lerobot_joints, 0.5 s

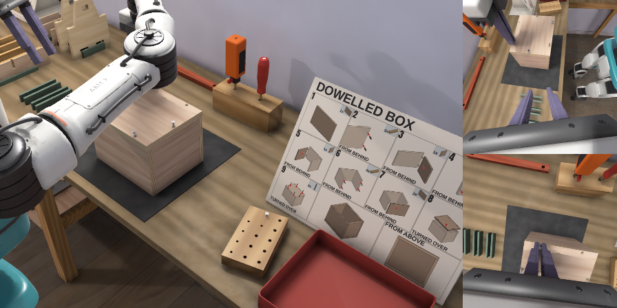R joints 94 3 -85 50 91 -97 54, 576 -32 172, 0 0 -100, -12 -99 0, 6. L joints 126 57 -119 106 125 -67 -43, 452 190 231, 7 -43 -90, -99 -14 -1, 37. Torso joints 409. Base. Camera -192 -743 812, 65 40 -65, 54 -84 1
{"right_j1.pos": 94.5, "right_j2.pos": 2.9, "right_j3.pos": -85.4, "right_j4.pos": 49.8, "right_j5.pos": 90.6, "right_j6.pos": -96.6, "right_j7.pos": 53.7, "right_grip.pos": 5, "left_j1.pos": 126.2, "left_j2.pos": 57.4, "left_j3.pos": -118.7, "left_j4.pos": 105.9, "left_j5.pos": 125.3, "left_j6.pos": -67.4, "left_j7.pos": -42.5, "left_grip.pos": 29, "t1.pos": 408.6, "forward.pos": 0.0, "left.pos": 0.0, "turn_left.pos": 0.0}

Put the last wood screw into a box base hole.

{"right_j1.pos": 95.0, "right_j2.pos": 2.8, "right_j3.pos": -85.1, "right_j4.pos": 49.5, "right_j5.pos": 90.8, "right_j6.pos": -97.2, "right_j7.pos": 53.6, "right_grip.pos": 16, "left_j1.pos": 126.2, "left_j2.pos": 57.4, "left_j3.pos": -118.8, "left_j4.pos": 106.0, "left_j5.pos": 125.3, "left_j6.pos": -67.4, "left_j7.pos": -42.5, "left_grip.pos": 29, "t1.pos": 408.7, "forward.pos": 0.0, "left.pos": 0.0, "turn_left.pos": 0.0}
